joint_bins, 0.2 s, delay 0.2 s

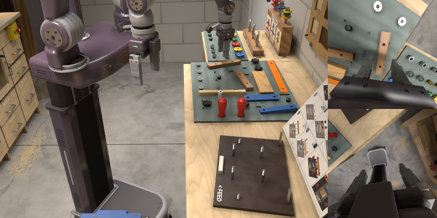R joints -11 1 15 128 0 36 11, 322 -137 1162, 0 0 -100, 0 -100 0, 94. L joints 55 61 6 81 0 32 -14, 331 577 949, 0 0 -100, -66 75 0, 50. Torso joints 857. Base. Camera 816 -929 1630, -41 73 -54, 89 46 -4

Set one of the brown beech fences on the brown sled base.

128 128 128 128 128 128 128 255 128 129 128 127 128 129 128 137 128 128 128 128
